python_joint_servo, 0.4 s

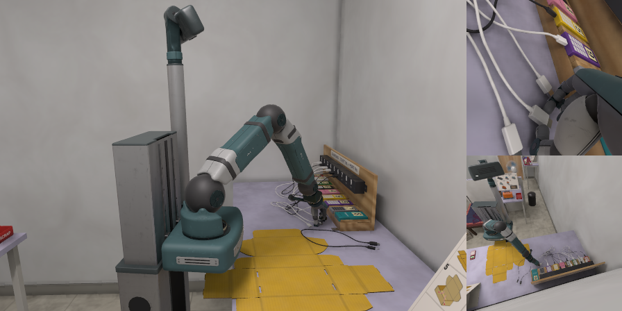R joints -51 50 98 -5 -6, 445 486 -4, 6 -3 -100, 57 82 1, 8, tips 14 31 106, 18 63 107, 6 45 63. Torso joints 590. Base. Camera 264 -845 580, -14 97 -20, 99 14 -3
arm.servo_j([-0.883, 0.871, 1.706, -0.092, -0.108])
arm.gripper.move(0.008)
arm.move_thumb(0.014, 0.031, 0.106)
arm.move_index(0.018, 0.063, 0.107)
arm.move_middle(0.006, 0.045, 0.063)
torso.move(0.590)
base.move(0.000, 0.000, 0.000)

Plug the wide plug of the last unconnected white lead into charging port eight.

arm.servo_j([-0.885, 0.867, 1.707, -0.090, -0.109])
arm.gripper.move(0.012)
arm.move_thumb(0.016, 0.028, 0.106)
arm.move_index(0.017, 0.068, 0.108)
arm.move_middle(0.006, 0.043, 0.068)
